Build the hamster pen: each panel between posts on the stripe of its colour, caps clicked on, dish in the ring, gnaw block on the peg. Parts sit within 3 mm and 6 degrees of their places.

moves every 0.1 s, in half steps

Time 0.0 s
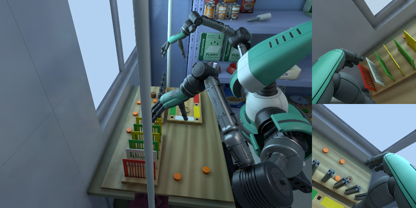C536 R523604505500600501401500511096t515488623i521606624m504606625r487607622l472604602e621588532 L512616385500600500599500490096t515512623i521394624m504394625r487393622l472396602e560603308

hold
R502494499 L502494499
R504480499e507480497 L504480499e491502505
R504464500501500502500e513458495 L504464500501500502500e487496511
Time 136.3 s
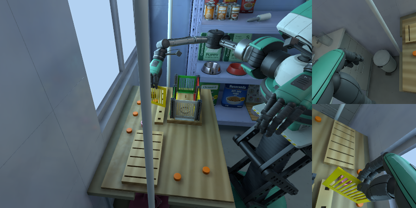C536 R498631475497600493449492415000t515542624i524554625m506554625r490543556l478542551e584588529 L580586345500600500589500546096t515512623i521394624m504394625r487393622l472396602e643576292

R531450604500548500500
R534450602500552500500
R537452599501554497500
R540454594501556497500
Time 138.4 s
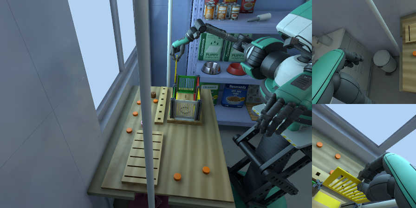C536 R530615518493600496401494514000t515542624i524554625m506554625r490543556l478542551e631599541 L580586345500600500589501546096t515512623i521394624m504394625r487393622l472396602e642576292

R501510504493502498500
R501510504
R501510502
R500510500
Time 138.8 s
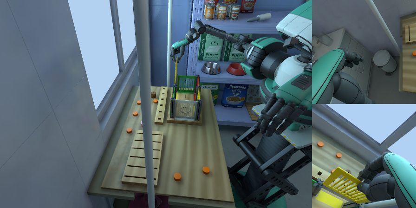C536 R530617519494600493401495516000t515542624i524554625m506554625r490543556l478542551e632599541 L580586345500600500589501546096t515512623i521394624m504394625r487393622l472396602e642576292

R501510502
R501510504
R503508501
R501508497503500501500
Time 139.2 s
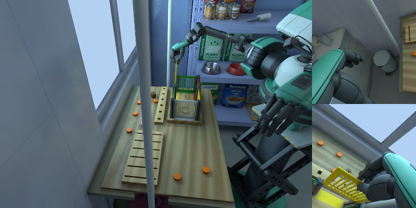C536 R530619519494600493401495515000t515542624i524553625m506554625r490543556l478542551e634599541 L580586345500600500589501546096t515512623i521394624m504394625r487393622l472396602e642576292

R499510496504500500500
R499508496
hold
hold
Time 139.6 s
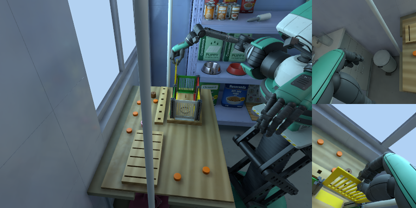C536 R530621519494600495401495515000t515542624i524553625m506554625r490543556l478542551e634599541 L580586345500600500589501546096t515512623i521394624m504394625r487393622l472396602e642576292

hold
R500512496504500499500
R499526492506500500500
R499542492506500500500e504504500
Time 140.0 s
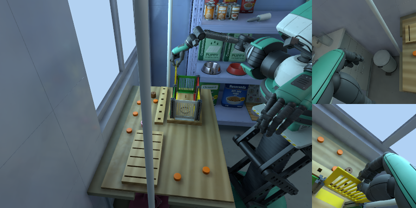C536 R530625518494600498401495515000t515542624i524554625m506554625r490543556l478542551e634598541 L580586345500600500589501546096t515512623i521394624m504394625r487393622l472396602e642576292

R500552496504500500500e506506500
R499558498e509504501
R500562500e511498500
R502564499e509500501
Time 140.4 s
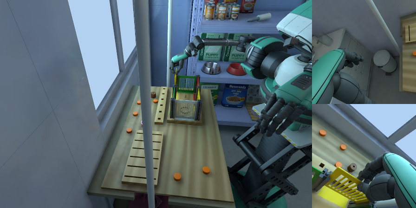C536 R530638517495600499401495515000t515542624i524554625m506554625r490543556l478542551e636599541 L580586345500600500589501546096t515512623i521394624m504394625r487393622l472396602e643576292

R502560499e504500500
R500554500e500500500
R500544500e498500501
R500532500e501502502
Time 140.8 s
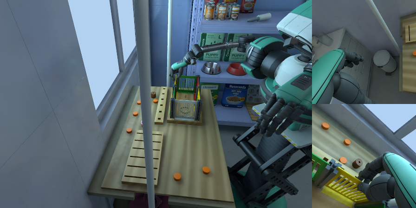C536 R530649517495600499401495515000t515542624i524553625m506554625r490543556l478542551e636599541 L580586345500600500589501546096t515512623i521394624m504394625r487393622l472396602e643576292

R500520500e501502502
Re500502500
R502502499
hold
hold
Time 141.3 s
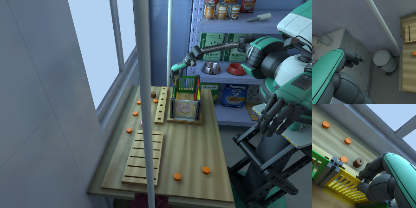C536 R530651517494600500401494515000t515542624i524553625m506554625r490543556l478542551e637599540 L580586345500600500589501546096t515512623i521394624m504394625r487393622l472396602e643576292

R500500500t507542473i494477487m498478486
R500498500t502516494i498492497m499492496
Rt500499500i500501500m500501500
R500498500t500499500i500501500
Rt500499500i500502500m500502500
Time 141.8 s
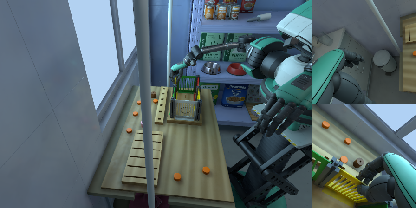C536 R530651517494600499401495515002t515539624i524556626m506556625r490543556l478542551e637599540 L580586345500600500589501546096t515512623i521394624m504394625r487393622l472396602e643576292

R500498500t500499499i500502499
Rt500494499i500505500m500505500r500499501l500499501
Rt500489499i500509500m500509500r500499502
Rt500492500i500507500r500498506l500499504
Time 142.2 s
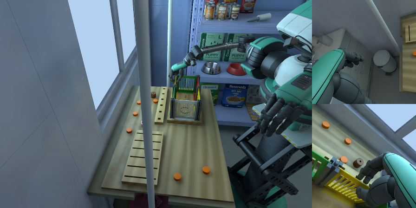C536 R530651517494600499401495515013t515533624i524561625m506561625r490542557l478541551e637599540 L580586345500600500589501546096t515512623i521394624m504394625r487393622l472396602e643576292

Rt500498501i500501500m500501500r500499504
R500490500t500496501i500504500m500504500r500499507l501499506
R498474501502500499500t500491500i500509500m500509500
R491466499502490499500t500487500i500513500m500513500r500499503l501499504
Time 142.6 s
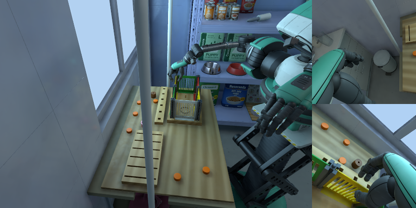C536 R529647517495600500401495514031t515524624i524570625m506570625r490540565l478539558e636599541 L580586345500600500589501546096t515512623i521394624m504394625r487393622l472396602e643576292

R479466495499472498500r500500502
R466472494499456498500
R454480492501446497500e452498503
R450494491501440497500e439500502
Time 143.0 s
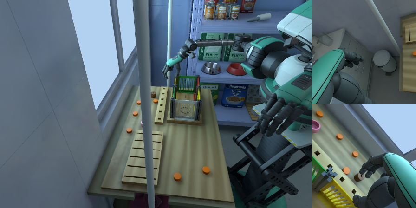C536 R521642516496600499402496480045t515517624i524577625m506577625r490540566l479539559e629598541 L580586345499600500589501546096t515512623i521394624m504394625r487393622l472396602e643576292

R450510491499438498500e434494499
R450530491499440498500e428490495
R451544489502440499500
R451562489502438499500
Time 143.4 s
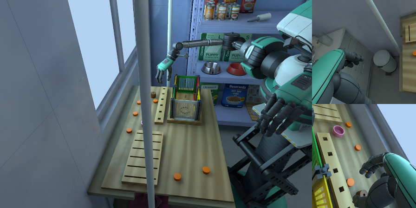C536 R512648514498600498417497444045t515517624i524577625m506577625r490540566l479539559e613596541 L580586345500600500589501546096t515512623i521394624m504394625r487393622l472396602e643576292

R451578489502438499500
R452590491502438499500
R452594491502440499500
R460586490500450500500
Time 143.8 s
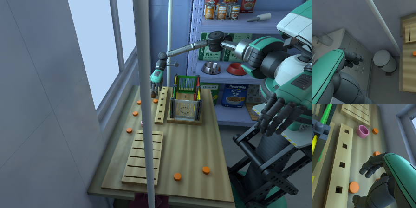C536 R501666513501600499451500413045t515517624i524577625m506577625r490540566l479539559e587592531 L580586345499600500589501546096t515512623i521394624m504394625r487393622l472396602e643576292

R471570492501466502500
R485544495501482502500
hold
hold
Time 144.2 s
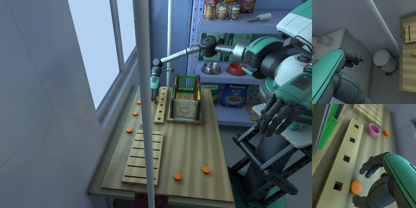C536 R497677512500600500466500406045t515517624i524577625m506577625r490540566l479539559e576597522 L580586345500600500589501546096t515512623i521394624m504394625r487393622l472396602e643576292

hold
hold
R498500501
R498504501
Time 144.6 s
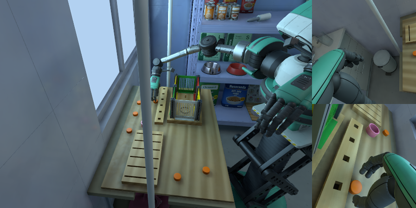C536 R497676512500600500466500406045t515517624i524577625m506577625r490540566l479539559e576597523 L580586345500600500589501546096t515512623i521394624m504394625r487393622l472396602e643576292

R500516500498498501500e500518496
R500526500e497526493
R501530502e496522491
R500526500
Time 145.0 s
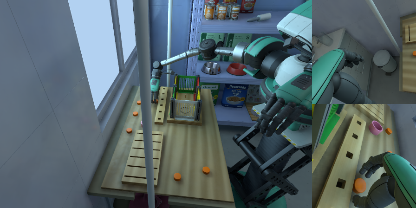C536 R497682512500600499467499406045t515517624i524577625m506577625r490540566l479539559e575601521 L580586345500600500589501546096t515512623i521394624m504394625r487393622l472396602e643576292

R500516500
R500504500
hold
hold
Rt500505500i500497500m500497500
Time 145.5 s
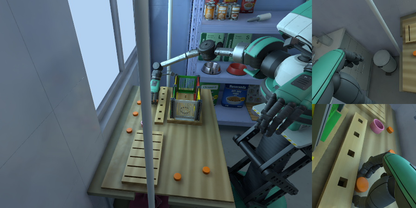C536 R497683512500600499467499406045t515517624i524577625m506577625r490540566l479539559e575602520 L580586345500600500589501546096t515512623i521394624m504394625r487393622l472396602e643576292

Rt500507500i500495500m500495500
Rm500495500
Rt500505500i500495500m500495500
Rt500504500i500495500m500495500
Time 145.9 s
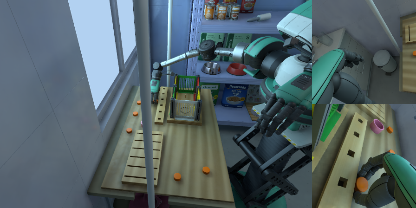C536 R497683512500600499467499406031t515524624i524570625m506570625r490540566l479539559e575602520 L580586345500600500589501546096t515512623i521394624m504394625r487393622l472396602e643576292

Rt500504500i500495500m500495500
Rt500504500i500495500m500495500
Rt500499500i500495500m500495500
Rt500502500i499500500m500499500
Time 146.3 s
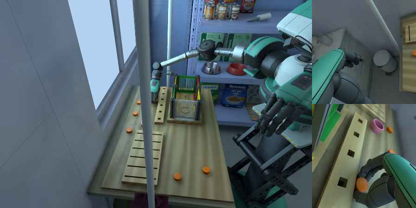C536 R497683512500600499467499406027t515524625i524565626m506566626r490540566l479539559e575602520 L580586345500600500589501546096t515512623i521394624m504394625r487393622l472396602e643576292

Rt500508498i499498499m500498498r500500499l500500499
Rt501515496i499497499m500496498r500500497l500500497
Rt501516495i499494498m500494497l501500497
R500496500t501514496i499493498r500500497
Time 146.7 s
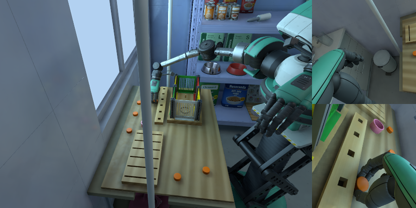C536 R497683513500600499467499406024t516528624i524567625m506567625r490540564l479539557e575602520 L580586345500600500589501546096t515512623i521394624m504394625r487393622l472396602e643576292

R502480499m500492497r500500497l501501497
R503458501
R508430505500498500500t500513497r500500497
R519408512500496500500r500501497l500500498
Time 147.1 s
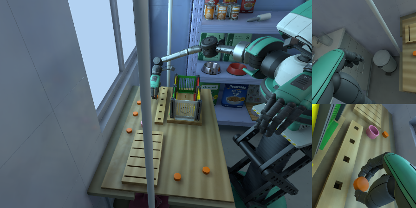C536 R498675513500600499467499406024t515528624i524566625m506567625r490540561l479540554e578598524 L580586345500600500589500546096t515512623i521394624m504394625r487393622l472396602e643576292

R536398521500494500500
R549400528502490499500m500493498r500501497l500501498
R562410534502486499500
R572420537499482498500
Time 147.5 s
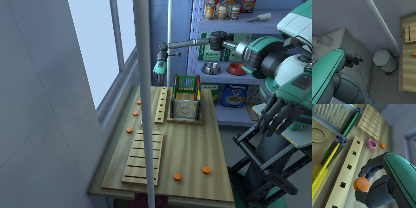C536 R508654518499600500474500403024t515528624i524566625m506566625r490541557l479541552e591592533 L580586345500600500589500546096t515512623i521394624m504394625r487393622l472396602e643576292

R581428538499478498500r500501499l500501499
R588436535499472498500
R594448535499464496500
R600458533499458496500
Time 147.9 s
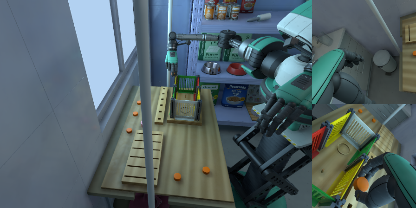C536 R530639526500600500498500400024t515528624i524566625m506567625r490542556l478542551e605592539 L580586345500600500589500546096t515512623i521394624m504394625r487393622l472396602e643576292

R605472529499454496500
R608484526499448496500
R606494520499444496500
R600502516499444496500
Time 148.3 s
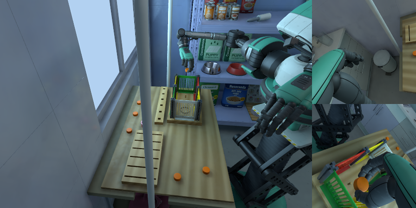C536 R553636530500600500536500407024t515528624i524566625m506567625r490542556l478542551e618592541 L580586345500600500589501546096t515512623i521394624m504394625r487393622l472396602e643576292

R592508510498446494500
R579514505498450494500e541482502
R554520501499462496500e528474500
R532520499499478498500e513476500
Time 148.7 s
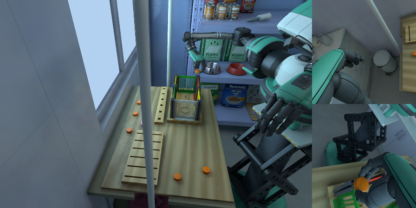C536 R567639531502600500562499421024t515528624i524566625m506567625r490542556l478542551e627589542 L580585345499600500589501546096t515512623i521394624m504394625r487393622l472396602e643576292

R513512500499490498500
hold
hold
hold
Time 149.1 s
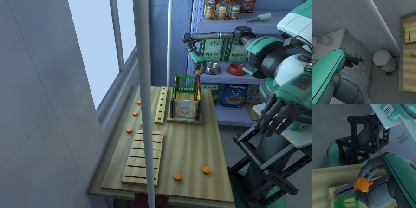C536 R568640531502600500565498424024t515528624i524566625m506567625r490542556l478542551e628588542 L580586345500600500589501546096t515512623i521394624m504394625r487393622l472396602e643576292

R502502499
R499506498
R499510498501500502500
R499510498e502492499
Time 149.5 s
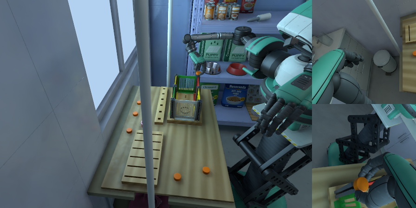C536 R568642530502600500565499424024t515528624i524566625m506567625r490542556l478542551e628588542 L580586345500600500589501546096t515512623i521394624m504394625r487393622l472396602e643576292

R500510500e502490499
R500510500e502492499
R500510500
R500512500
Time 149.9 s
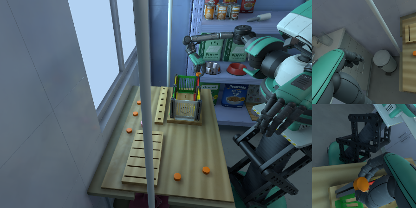C536 R568644531502600500565499424024t515528624i524566625m506567625r490542556l478542551e628586542 L580586345500600500589501546096t515512623i521394624m504394625r487393622l472396602e643576292

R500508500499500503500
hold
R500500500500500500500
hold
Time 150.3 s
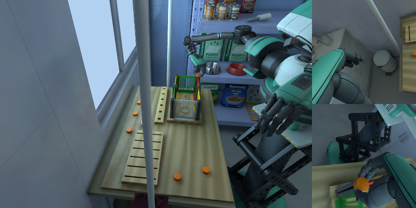C536 R568645531501600500565499424024t515528624i524566625m506566625r490542556l478542551e628586542 L580586345500600500589501546096t515512623i521394624m504394625r487393622l472396602e643576292

Rt501513497r499501499
Rt501506499i500497500m500497499
Rt500499500i500501500m500500501r500499500
R500498500m500501500r501499500
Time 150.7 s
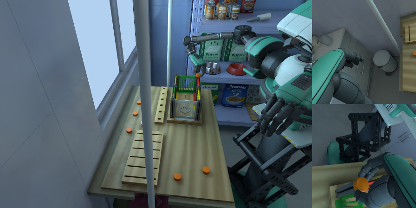C536 R568645530501600500565499424026t515526624i524567625m506567626r490542556l478542551e628586542 L580586345500600500589501546096t515512623i521394624m504394625r487393622l472396602e643576292

Rt500499500i500502500m500502500
Rt500498500i500502500m500502500
Rt500497500i500503500m500503500
R502496499t500491500i500508500m500508500r499500503l500499501
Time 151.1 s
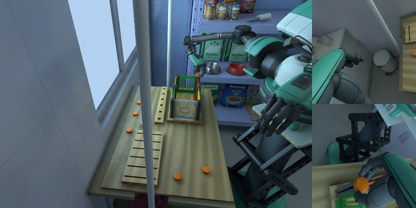C536 R568644531501600500565499424032t515523624i524570625m506570626r491542556l478542551e628586542 L580586345500600500589501546096t515512623i521394624m504394625r487393622l472396602e643576292

R502492499r499499503l501498505
R502486499i500505500r500499507l500499504
R503480497t500498500i500502500m500502500l500499503e504488499
R507480491r500499504l501498503e510482498
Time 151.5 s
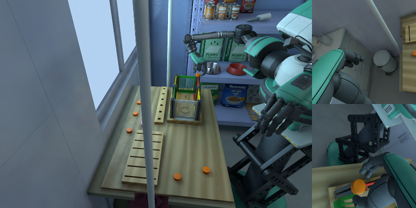C536 R569641530501600500565499424045t515516624i524577625m506577626r490541563l478540555e628585541 L580586345500600500589501546096t515512623i521394624m504394625r487393622l472396602e643576292

R514486482r500500502l501498503e516482498
R521492477r500500502
R525498476498500501500r500500502
R518502480l500501501
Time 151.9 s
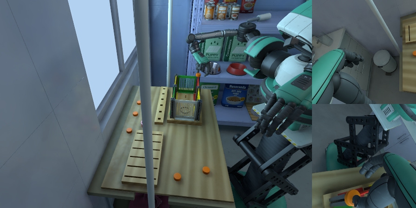C536 R573640525500600500565500424046t515516624i524577625m506577626r490540566l479538558e633582541 L580586345500600500589501546096t515512623i521394624m504394625r487393622l472396602e643576292

hold
R502500499l500501501
hold
Rl500500501
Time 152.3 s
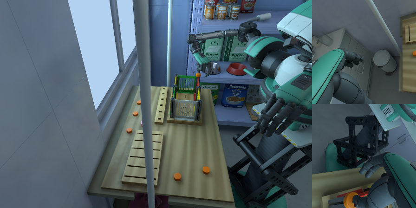C536 R573640524500600499565499424046t515516624i524577625m506577626r490540566l479539559e634582541 L580586345500600500589501546096t515512623i521394624m504394625r487393622l472396602e643576292

R500504500
R501510502
R501514502
R500518500
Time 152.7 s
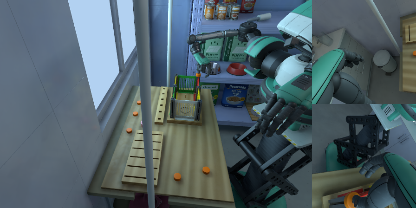C536 R573641525500600500565500424046t515516624i524577625m506577626r490540566l479539560e634582541 L580586345499600500589501546096t515512623i521394624m504394625r487393622l472396602e643576292

R498522501500500500500
R499526503
R499528503
Rt499501501
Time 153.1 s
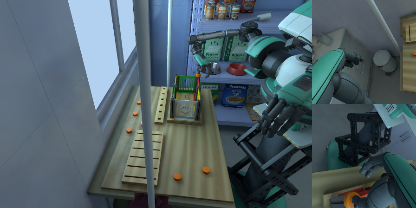C536 R573641524498600502565503424047t516515624i524577625m506577626r490540566l479539560e634582541 L581586344499600500589501546096t515512623i521394624m504394625r487393622l472396602e643576292

hold
Rt498502501
hold
R498516505
R498500505
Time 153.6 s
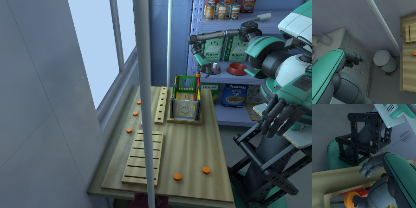C536 R573641524498600503565503424046t515516624i524577625m506577626r490540566l479539560e635582541 L580586344499600500589501546096t515512623i521394624m504394625r487393622l472396602e643576292

R493488505494502496500
R486478503497506497500t499500501
R464478501497520499500t500499500
R432486500497538499500t501499500
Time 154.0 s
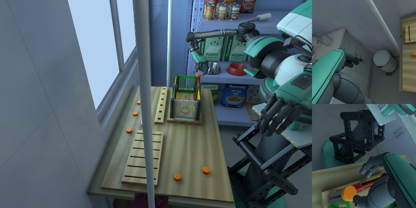C536 R567638525499600500556500417045t514517625i524577625m506577626r490540566l479539560e632582541 L580586345499600500589501546096t515512623i521394624m504394625r487393622l472396602e643576292

R407492503499550498500
R394496504500558500500
R389498501501560502500
R389498499501560502500
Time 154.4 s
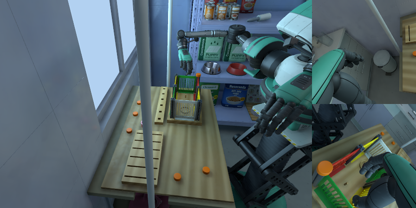C536 R548637527501600500522499403046t515516625i524577625m506577626r490540566l479539560e618585541 L580586345500600500589501546096t515512623i521394624m504394625r487393622l472396602e643576292

R390502497501562502500
R390512497501562502500
R389524495501562504500
R388536493501562504500
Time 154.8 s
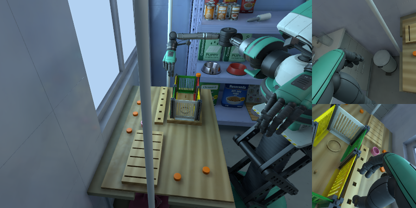C536 R521640526500600499471499404046t515516625i524577625m506577626r490540566l479539560e606589539 L580586345499600500589501546096t515512623i521394624m504394625r487393622l472396602e643576292

R388544491501562502500
R389550489503562501500
R391556483503560503500
R393560476501560504500
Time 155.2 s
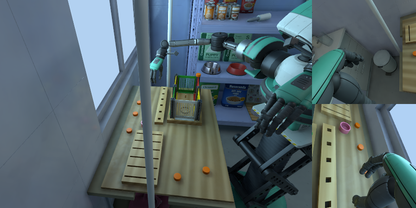C536 R497652524501600499432500427046t515516625i524577625m506577626r490540566l479539560e593594534 L580586345499600500589501546096t515512623i521394624m504394625r487393622l472396602e643576292

R397562470501560502500
R399564465503560501500
R408566454503558503500e440522454
R420568440503556503500
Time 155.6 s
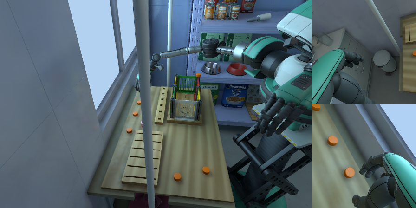C536 R478664518501600499409501458046t515516625i524577625m506577626r490540566l479539560e579600525 L580586345500600500589501546096t515512623i521394624m504394625r487393622l472396602e643576292

R443560445503546503500
R469552458501530504500
R487534477501516504500
R496514491
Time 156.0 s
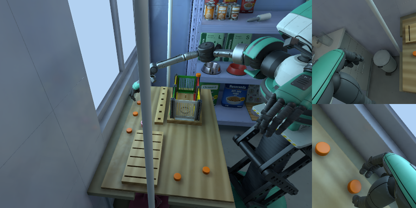C536 R470676509500600500402500481046t515516625i524577625m506577626r490540566l479539560e573604518 L580586345500600500589501546096t515512623i521394624m504394625r487393622l472396602e643576292

hold
hold
R501502502
R501514502
